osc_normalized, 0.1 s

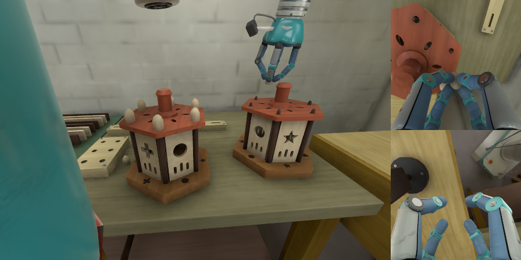R 421 -284 235, -1 -1 -100, 5 100 -1, 39, tips 0 -26 123, 26 0 123, 0 26 123, -26 0 123. L 581 288 209, 8 19 -98, -38 91 14, 10, tips 0 12 122, 12 0 122, 0 -12 123, -12 0 122. Base. Head 52 24. Camera 156 72 254, 56 72 -42, 78 -62 -2

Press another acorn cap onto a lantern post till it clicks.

[0.000, 0.000, 0.000, 0.000, 0.000, 0.000, 0.38, 0.000, 0.000, 0.000, 0.000, 0.000, 0.000, 0.000, 0.000, 0.000, 0.000, 0.000, 0.000, 0.033, -0.135, 0.030, -0.005, -0.006, 0.015, 1.00, 0.000, 0.000, 0.000, 0.000, 0.000, 0.000, 0.000, 0.000, 0.000, 0.000, 0.000, 0.000, 0.000, 0.000, 0.000, 0.000, 0.000]
